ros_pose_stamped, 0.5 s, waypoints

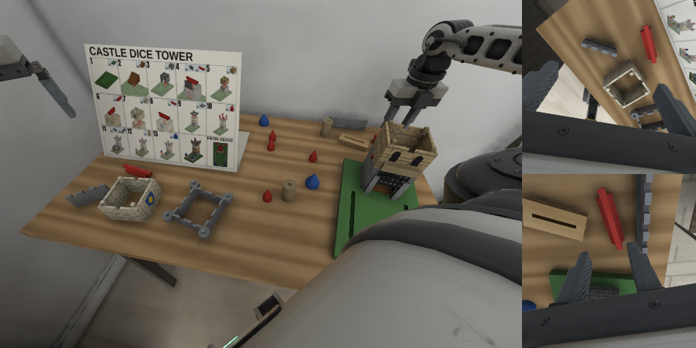R 279 -620 98, 0 1 -100, -59 -81 0, 42. L 599 131 220, 0 0 -100, 0 -100 0, 110. Base. Head -34 49. Camera 105 -44 424, 55 -37 -75, -56 -83 0
right_pose: {position: {x: 0.2793, y: -0.6198, z: 0.0976}, orientation: {x: -0.950, y: 0.312, z: 0.003, w: 0.003}}
right_gripper: {position: 0.0416}
left_pose: {position: {x: 0.5994, y: 0.1307, z: 0.2198}, orientation: {x: 1.000, y: 0.001, z: 0.000, w: 0.000}}
left_gripper: {position: 0.1100}
base: {forward: 0.0000, left: 0.0000, turn_left: 0.000}
head: {pan: -0.598, tilt: 0.849}

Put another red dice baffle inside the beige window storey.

right_pose: {position: {x: 0.2870, y: -0.6355, z: 0.0460}, orientation: {x: -0.963, y: 0.270, z: -0.001, w: 0.002}}
left_pose: {position: {x: 0.5994, y: 0.1306, z: 0.2198}, orientation: {x: 1.000, y: 0.001, z: 0.000, w: 0.000}}
